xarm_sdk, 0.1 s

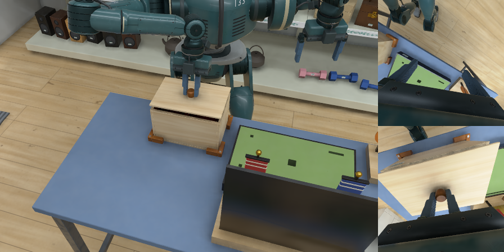R 328 -109 944, 24 -6 -97, 34 94 2, 25. L 280 291 1022, 0 0 -100, 0 100 0, 110. Base. Camera 1142 -146 1666, -68 2 -74, 5 100 -2
right.set_servo_cartesian([327.9, -108.8, 944.0, 178.7, 14.2, 159.9])
right.set_gripper_position(193)
left.set_servo_cartesian([280.3, 290.6, 1021.9, 180.0, 0.0, -180.0])
left.set_gripper_position(850)
base.move(0.0, 0.0, 0.0)

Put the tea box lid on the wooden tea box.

right.set_servo_cartesian([327.9, -108.8, 937.0, 178.7, 14.3, 159.9])
right.set_gripper_position(0)
left.set_servo_cartesian([280.3, 290.5, 1021.9, 180.0, 0.0, -180.0])
base.move(-0.2, -0.1, 0.0)
